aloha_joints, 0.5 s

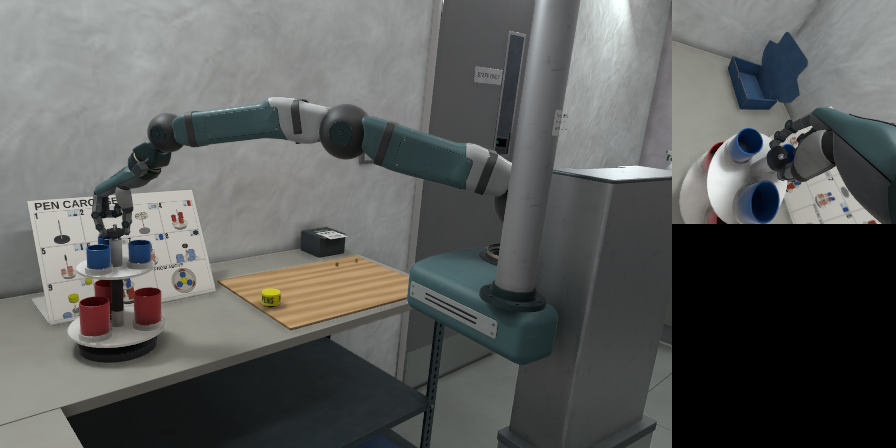R joints -43 68 33 42 0, 634 554 259, 0 0 -100, 73 68 0, 4, tips -1 33 124, 31 61 125, 6 44 70. Torso joints 772. Camera -502 788 564, 80 -55 -24, -55 -83 7
[-0.749, 1.187, 0.574, 0.735, -0.001, 0.04, -0.001, 0.033, 0.124, 0.031, 0.061, 0.125, 0.006, 0.044, 0.070, 0.772]

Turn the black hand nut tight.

[-0.749, 1.186, 0.574, 0.735, -0.002, 0.00, 0.013, 0.041, 0.122, 0.023, 0.052, 0.121, 0.006, 0.044, 0.069, 0.772]
